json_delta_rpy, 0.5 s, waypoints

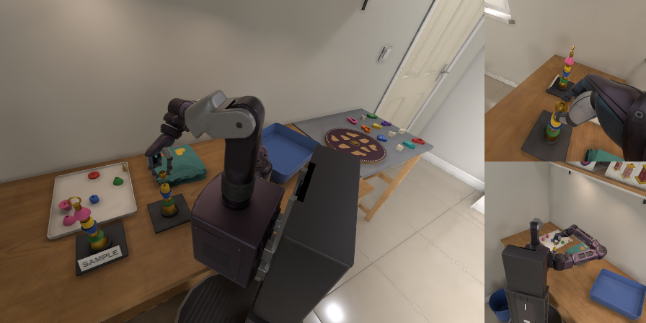R 325 -67 192, -37 27 -89, 58 81 0, 11, tips 13 23 104, 13 55 106, 6 37 57, -8 35 51, -18 34 46. Base. Camera -62 280 656, 28 -72 -63, -90 -43 10

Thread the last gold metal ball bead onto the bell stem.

{"arm": {"position": {"x": -0.7, "y": 0.2, "z": -35.3}, "rotation": {"roll": 0.0, "pitch": 0.4, "yaw": 0.0}, "grip": 0.00, "thumb": {"thumb_x": -0.3, "thumb_y": 5.0, "thumb_z": -1.0}, "index": {"index_x": 0.7, "index_y": -5.7, "index_z": -1.2}, "middle": {"middle_x": -0.1, "middle_y": -0.1, "middle_z": -1.6}, "ring": {"ring_x": -0.1, "ring_y": 0.0, "ring_z": 0.2}, "little": {"little_x": 0.3, "little_y": 0.0, "little_z": 0.0}}, "base": {"forward": 0.3, "left": 0.0, "turn_left": 0.0}}
